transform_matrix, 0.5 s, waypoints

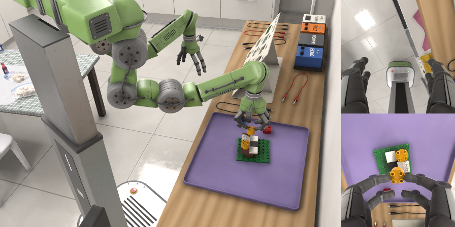R 412 -450 114, 0 -1 -100, -46 89 -1, 25, tips 18 -22 131, 18 19 130, -18 14 129, -18 -15 129. L 580 51 107, 0 0 -100, 0 -100 0, 126, tips 18 74 147, 18 -74 147, -18 -74 147, -18 74 147. Base. Camera -465 -1054 1068, 48 60 -64, 73 -67 -9
right matrix: -0.890 -0.456 -0.004 0.412 -0.456 0.890 -0.011 -0.450 0.009 -0.008 -1.000 0.114; gripper: 0.025; thumb: 0.018 -0.022 0.131; index: 0.018 0.019 0.130; middle: -0.018 0.014 0.129; ring: -0.018 -0.015 0.129
left matrix: 1.000 0.001 -0.002 0.580 0.001 -1.000 0.001 0.051 -0.002 -0.001 -1.000 0.107; gripper: 0.126; thumb: 0.018 0.074 0.147; index: 0.018 -0.074 0.147; middle: -0.018 -0.074 0.147; ring: -0.018 0.074 0.147
base: 0.000 0.000 0.000

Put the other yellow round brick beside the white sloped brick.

right matrix: -0.808 -0.589 0.000 0.426 -0.589 0.808 -0.001 -0.416 0.000 -0.001 -1.000 0.082; gripper: 0.010; thumb: 0.018 -0.019 0.130; index: 0.018 0.015 0.128; ring: -0.018 -0.014 0.129
left matrix: 1.000 0.000 -0.001 0.580 0.000 -1.000 0.000 0.051 -0.001 0.000 -1.000 0.107
